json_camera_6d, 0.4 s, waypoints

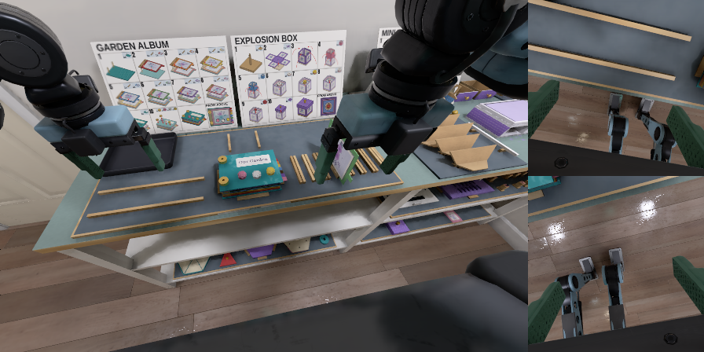R 150 -9 294, 0 63 78, 98 -13 11, 110. L -276 -16 365, 0 63 78, 98 -13 11, 110. Base. Head -10 51. Camera 439, 0 -63 -78
{"right": {"position": [0.150, -0.009, 0.294], "rotation": [-0.173, -0.767, 0.619, 0.985, -0.134, 0.109], "gripper": 0.110}, "left": {"position": [-0.276, -0.016, 0.365], "rotation": [-0.173, -0.766, 0.619, 0.985, -0.135, 0.109], "gripper": 0.110}, "base": [0.000, 0.000, 0.000], "head": [-0.174, 0.892]}

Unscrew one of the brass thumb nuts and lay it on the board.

{"right": {"position": [0.150, -0.009, 0.294], "rotation": [-0.173, -0.767, 0.619, 0.985, -0.134, 0.109], "gripper": 0.110}, "left": {"position": [-0.276, -0.016, 0.365], "rotation": [-0.173, -0.766, 0.619, 0.985, -0.135, 0.109], "gripper": 0.110}, "base": [0.012, -0.004, 0.001], "head": [-0.174, 0.892]}
